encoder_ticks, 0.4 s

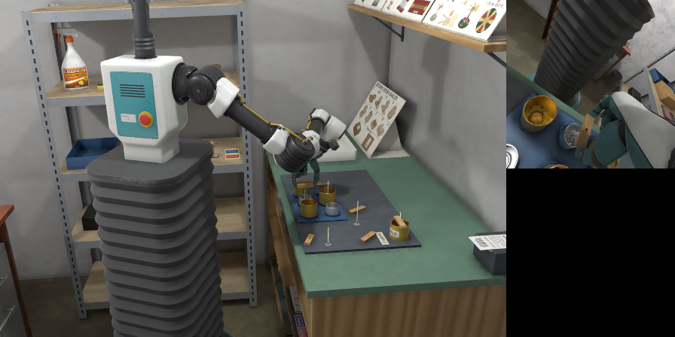R joints 5 51 93 87 -108 -102, 315 -411 102, 0 0 -100, -40 92 0, 36, tips 15 12 124, 15 80 126, 6 45 65, -10 42 57, -22 41 52. Torso joints 428. Base. Camera -1357 -824 850, 87 32 -37, 33 -94 -3
2110,2625,3111,3039,816,885,36,15,12,124,15,80,126,6,45,65,-10,42,57,-22,41,52,428,0,0,2048

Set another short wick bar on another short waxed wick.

2114,2603,3079,3019,816,853,21,15,19,124,16,73,125,6,45,65,-11,42,57,-21,40,53,428,0,0,2048
